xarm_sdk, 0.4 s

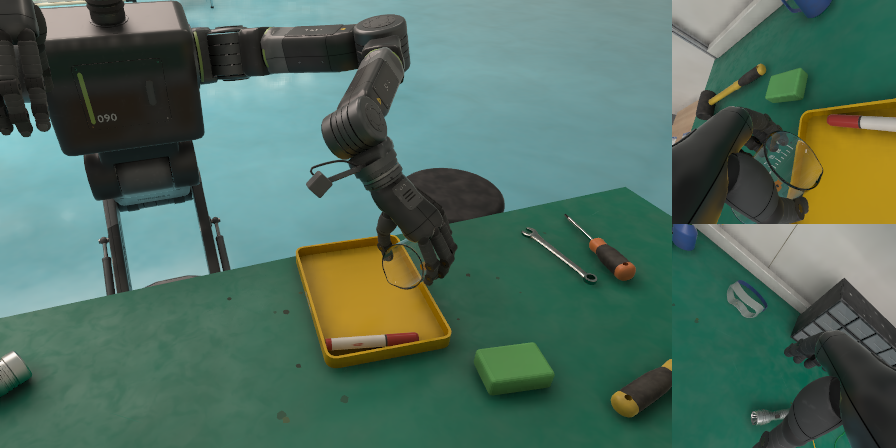R 524 -66 363, 0 0 -100, 100 0 0, 96, tips 15 -12 123, 21 106 124, 4 106 125, -13 107 122, -28 104 102. L 621 369 85, -7 11 -99, -86 -50 1, 62, tips 15 -9 124, 21 -85 125, 4 -86 125, -12 -87 122, -28 -82 109. Camera 1157 54 588, -77 28 -57, 34 94 1
right.set_servo_cartesian([524.0, -65.9, 362.6, -179.8, 0.1, 90.0])
right.set_gripper_position(850)
right.move_thumb(14.9, -12.0, 123.1)
right.move_index(21.1, 105.6, 124.2)
right.move_middle(3.9, 106.3, 125.3)
right.move_ring(-12.6, 106.7, 121.6)
right.move_little(-28.2, 104.3, 102.2)
left.set_servo_cartesian([620.8, 369.3, 85.4, 179.6, 7.9, -59.8])
left.set_gripper_position(546)
left.move_thumb(14.5, -9.2, 123.9)
left.move_index(20.5, -85.4, 125.2)
left.move_middle(3.9, -86.2, 125.1)
left.move_ring(-12.3, -87.5, 121.8)
left.move_little(-27.7, -82.4, 109.4)

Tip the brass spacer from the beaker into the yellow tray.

right.set_servo_cartesian([523.6, -65.7, 362.8, -179.9, 0.1, 90.0])
left.set_servo_cartesian([621.0, 367.2, 82.7, 179.9, 10.6, -60.0])
left.set_gripper_position(416)
left.move_thumb(14.5, -31.0, 121.1)
left.move_index(20.2, -74.3, 124.5)
left.move_middle(4.1, -77.8, 124.0)
left.move_ring(-12.6, -83.8, 121.7)
left.move_little(-27.6, -82.2, 109.4)
